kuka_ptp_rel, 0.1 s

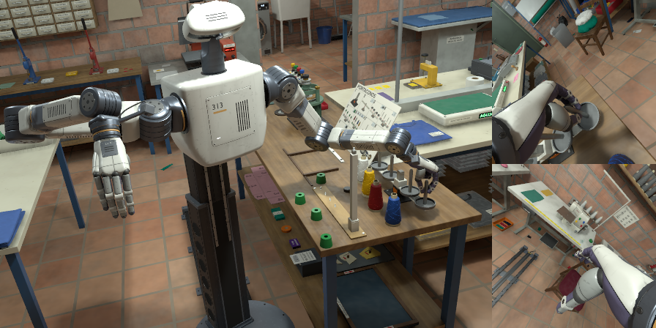R joints 65 110 -38 135 -91 79 -132, 359 -420 475, 0 0 -100, 96 -29 0, 96, tips 15 -12 123, 21 106 124, 4 106 125, -13 107 122, -28 104 102. L joints -14 36 26 102 11 -77 51, 388 601 115, 0 0 -100, -45 -89 0, 4, tips 16 -37 124, 24 -57 125, 6 -56 125, -10 -40 62, -21 -39 57. Torso joints 829. Base. Camera 1294 -638 976, -78 45 -44, 54 84 -10

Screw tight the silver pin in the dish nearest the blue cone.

R: PTP_REL {A1 -0.06, A2 -0.11, A3 0.03, A4 -0.06, A5 -0.07, A6 0.05, A7 0.02}
L: PTP_REL {A1 -3.64, A2 3.03, A3 1.12, A4 -1.51, A5 9.45, A6 6.44, A7 -10.34}
L: GRIP(0.0)
L: SET_thumb({thumb_x -0.2, thumb_y -1.6, thumb_z -0.2})
L: SET_index({index_x -0.2, index_y 1.1, index_z -0.2})
L: SET_middle({middle_x -0.3, middle_y 1.5, middle_z -0.5})
L: SET_ring({ring_x 0.0, ring_y 0.0, ring_z -1.4})
